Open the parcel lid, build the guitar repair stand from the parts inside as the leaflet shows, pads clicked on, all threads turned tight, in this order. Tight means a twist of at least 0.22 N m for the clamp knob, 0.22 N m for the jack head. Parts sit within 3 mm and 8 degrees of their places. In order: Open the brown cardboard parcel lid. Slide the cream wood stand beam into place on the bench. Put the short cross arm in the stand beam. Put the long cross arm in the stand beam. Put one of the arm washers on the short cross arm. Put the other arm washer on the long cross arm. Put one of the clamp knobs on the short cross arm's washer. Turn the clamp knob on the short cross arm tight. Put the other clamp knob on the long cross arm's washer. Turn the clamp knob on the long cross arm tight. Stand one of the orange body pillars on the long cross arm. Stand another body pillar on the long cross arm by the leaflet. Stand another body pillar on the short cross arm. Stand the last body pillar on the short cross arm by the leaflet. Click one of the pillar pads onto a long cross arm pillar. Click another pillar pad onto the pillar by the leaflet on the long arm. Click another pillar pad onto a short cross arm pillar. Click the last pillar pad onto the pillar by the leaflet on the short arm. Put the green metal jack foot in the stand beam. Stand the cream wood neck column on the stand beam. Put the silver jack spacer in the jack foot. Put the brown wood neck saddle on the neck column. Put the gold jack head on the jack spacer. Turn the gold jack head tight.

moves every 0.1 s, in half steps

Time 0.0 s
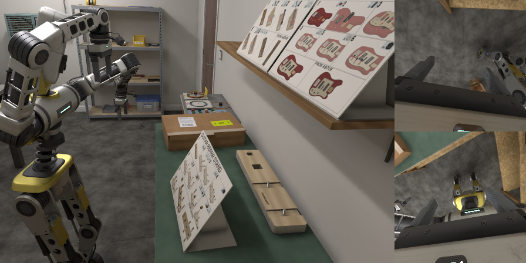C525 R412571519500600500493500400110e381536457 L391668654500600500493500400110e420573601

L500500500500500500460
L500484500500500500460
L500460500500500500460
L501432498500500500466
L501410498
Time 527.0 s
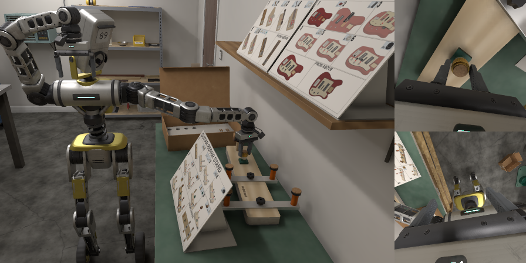C525 R387571518500600500401500487110e320537536 L566675558500600500411499454047e495615548

L500500500500494500500
L500500500500458500500
L500500500500418500500
L499500498500400500500
L499500498500404500500e497492495
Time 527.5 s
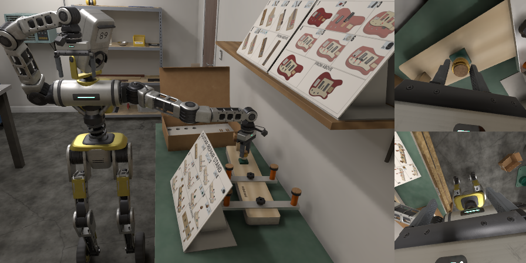C525 R387571518500600500401500487110e320537536 L566675558500600499445499417045e495616548

L500500500500440500500
L500500500500478500500
hold
L500500500500500500460
L500500500500502500460
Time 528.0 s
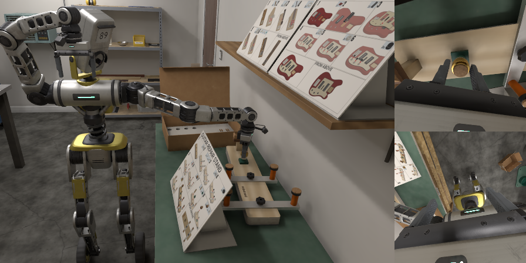C525 R387571518500600500401500487110e320537536 L566675558500600499469499405037e495615547

L500500500500500500463
L500500500500500500500
L500500500500508500500
L500500500500542500500
L500500500500580500500
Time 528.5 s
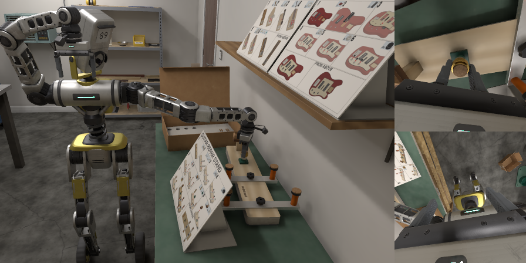C525 R387571518500600500401500487110e320537536 L566675558500600500457500410037e495615547

L500500500500598500500
L500500500500600500500
L500500500500600500500e500496500
L501500502500602500500
L501500502500602500500
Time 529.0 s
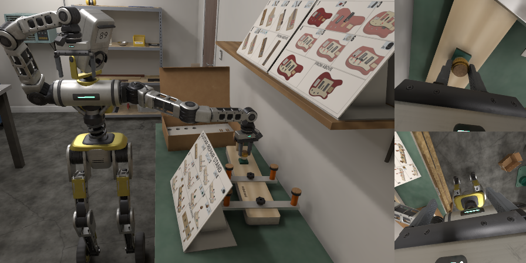C525 R387571518500600500401500487110e320537536 L566675558500600500402500481037e495615548

L501500502500602500500
L500500500499600498500
L500500500499600498500
L502500499500602500500e499500503
L503500501500596500500
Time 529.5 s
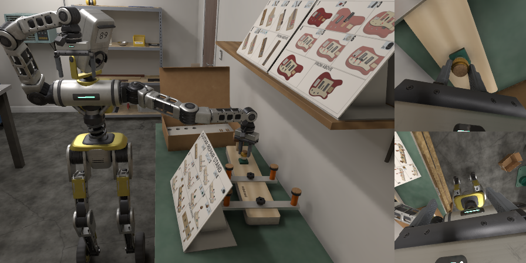C525 R387571518500600500401500487110e320537536 L566675558499600500427500568037e495617548

L501500502499560498500
hold
hold
L502500499
hold
hold
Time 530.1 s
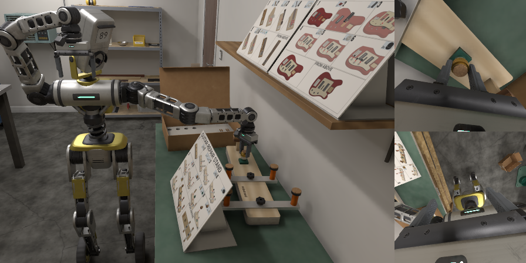C525 R387571518500600500401500487110e320537536 L566675558500600500447500585037e495617548

L500500500500500500510
L500500500500500500508
L500500500500494500500
L500500500500458500500
L500500500500420500500
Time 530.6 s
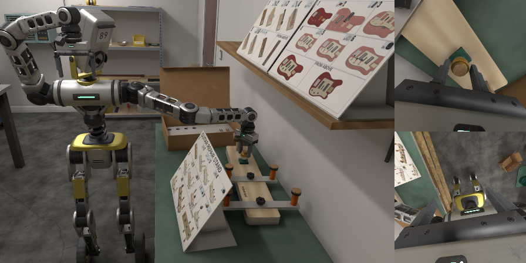C525 R387571518500600500401500487110e320537536 L566675558500600500430500572045e495617548

L500500500500402500500
L500500500500400500500e501490497
L500500500500400500500
L500500500500400500500
L500500500501398502500
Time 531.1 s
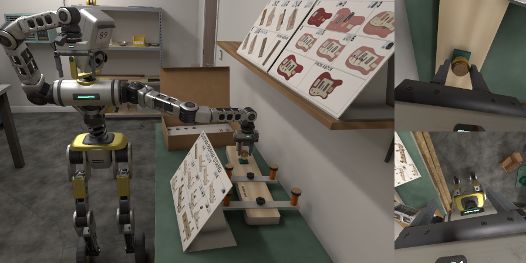C525 R387571518500600500401500487110e320537536 L566675558500600500401500487045e495616547

L500500500501398502500
L500500500500400500500
L500500500500400500500e502492499
L500500500500398500500
L500500500500406500500
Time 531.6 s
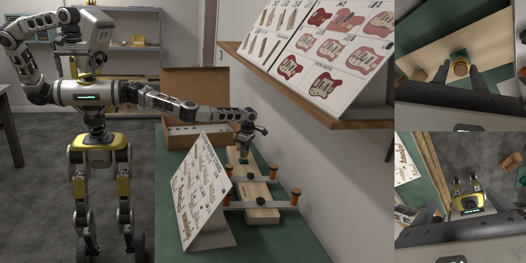C525 R387571518500600500401500487110e320537536 L566675558500600500453500412045e495615548

L500500500500442500500
L500500500500478500500
hold
L500500500500500500460
L500500500500502500460
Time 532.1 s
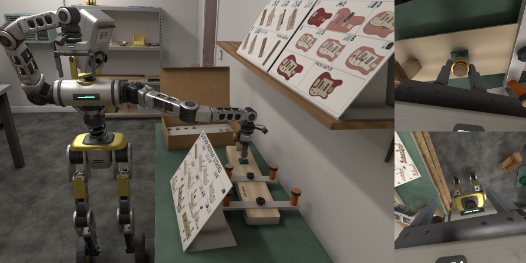C525 R387571518500600500401500487110e320537536 L566675558500600500469500405037e495615547

L500500500500502500463
L500500500500500500500
L500500500500506500500
L500500500500542500500
L502500499500580500500
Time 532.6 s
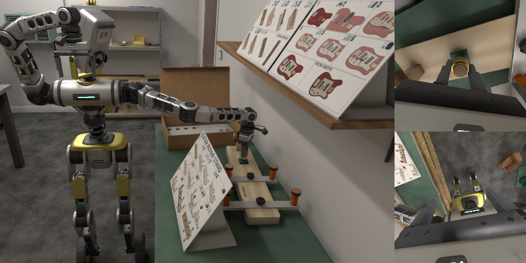C525 R387571518500600500401500487110e320537536 L566675558500600500449500414037e495615547

L500500500500598500500e503498501
L501500502500600500500
L501500502500602500500
L501500502500602500500
L501502502500604500500
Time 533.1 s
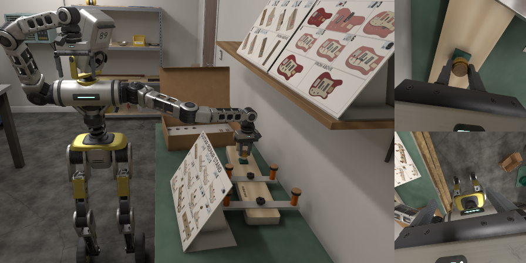C525 R387571518500600500401500487110e320537536 L566675558500600500401500487036e495616547

L500500500500464500500
hold
hold
hold
hold
L502500499500504500500
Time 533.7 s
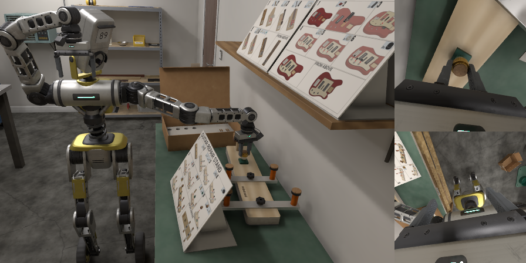C525 R387571518500600500401500487110e320537536 L566675558500600500407500464034e495616547

L502500499500510500500
L500500500498514501500
L500500500498516501500
L500500500500512500500
hold
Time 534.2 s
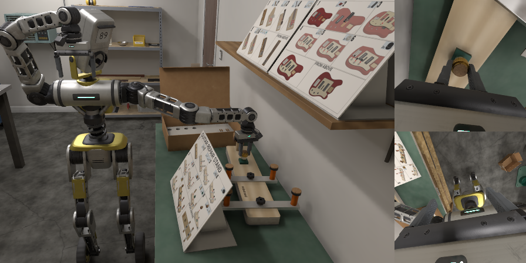C525 R387571518500600500401500487110e320537536 L566675558500600500404500471034e495617548

hold
L500500500500508500512
hold
hold
hold
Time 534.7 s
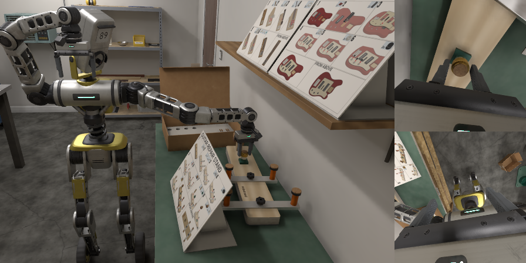C525 R387571518500600500401500487110e320537536 L566675558500600500403500474046e495617547

hold
hold
L500478500500496500500
L495452498500494500500e496470484
L482432496500496500500
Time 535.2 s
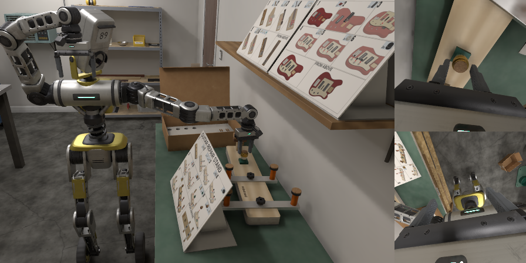C525 R387571518500600500401500487110e320537536 L566670558500600500404500472046e495614546

L468422495
L454420495
L445422496
L443426495
Re502500499 L446432493e464464458
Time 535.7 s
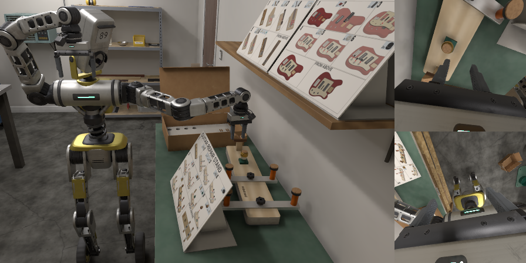C525 R387571518500600500401500487110e320537536 L554649556500600500404500472046e486606533

L456446494e472454470
L469462497e478454480
L483480498
hold
hold
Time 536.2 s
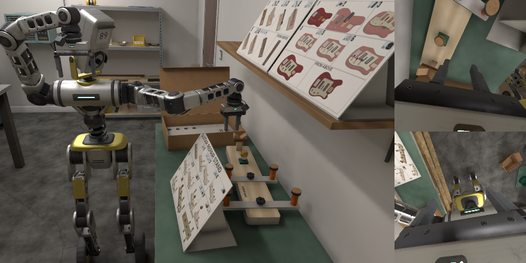C525 R387571518500600500401500487110e320537536 L546640555500600500404500472046e481598528

hold
hold
hold
hold
hold
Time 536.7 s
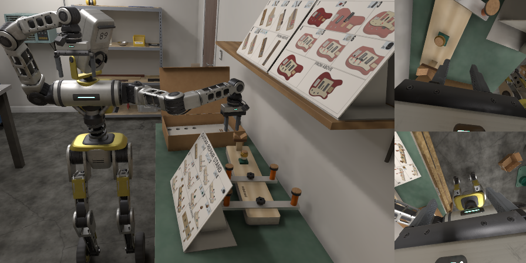C525 R387571518500600500401500487110e320537536 L546640555500600500404500472046e481598528

hold
hold
hold
hold
hold
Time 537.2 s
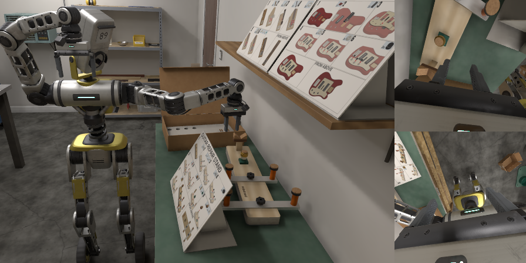C525 R387571518500600500401500487110e320537536 L546640555500600500404500472046e481598528

done
